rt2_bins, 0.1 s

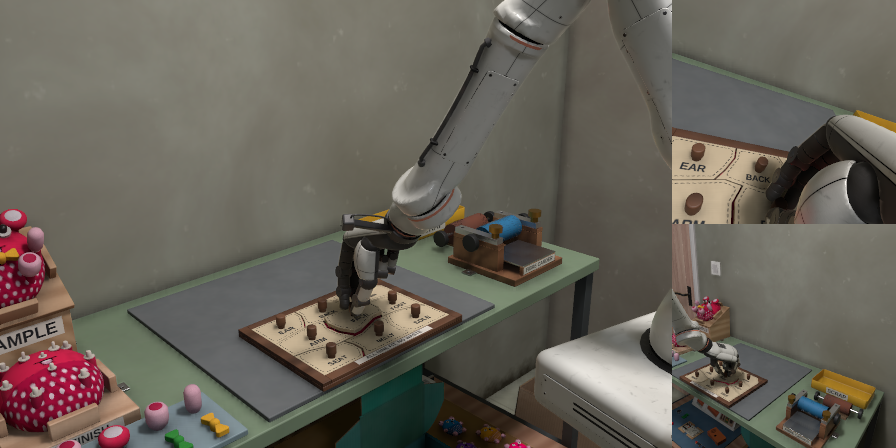R 577 240 860, 11 17 -98, 98 -16 8, 6, tips 21 53 176, 34 79 178, 8 81 177, -15 61 79, -31 60 73. Camera -414 760 1416, 84 -42 -34, -46 -89 -4

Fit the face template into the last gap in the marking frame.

0 128 128 127 128 128 128 255 128 128 128 128 128 128 128 128 128 128 128 128 128 128 128
